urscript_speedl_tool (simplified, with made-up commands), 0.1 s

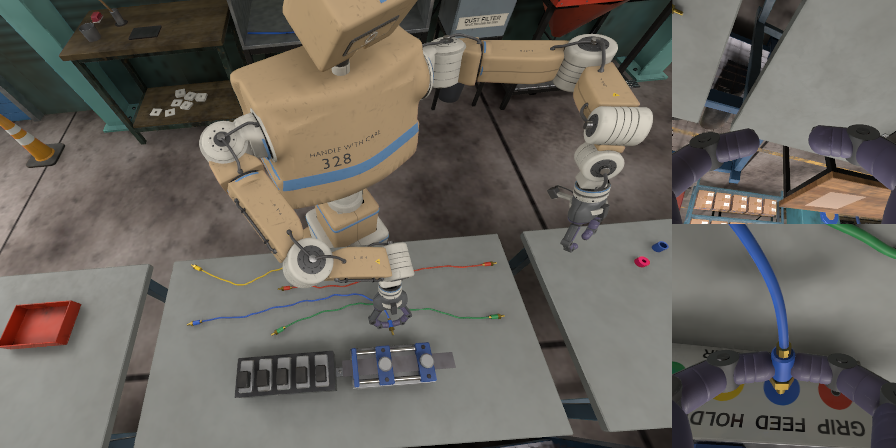R 104 918 188, 6 91 -42, 99 1 16, 6, tips 0 -13 129, 0 10 130. L 557 707 336, 25 90 -36, 82 0 57, 29, tips 0 23 130, 0 -22 131. Base. Camera 963, -5 86 50, 100 6 0

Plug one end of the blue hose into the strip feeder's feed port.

right: speedl(in_tool([-0.009, 0.003, 0.056, 0.04, 0.02, 0.26]), a=5)
right: rq_move(255)
right: set_thumb([0.000, 0.000, 0.000])
right: set_index([0.000, 0.000, 0.000])
left: speedl(in_tool([0.000, 0.000, 0.000, 0.00, 0.00, 0.00]), a=5)
left: rq_move(197)
left: set_thumb([0.000, 0.000, 0.000])
left: set_index([0.000, 0.000, 0.000])
set_base([0.000, 0.000, 0.00])
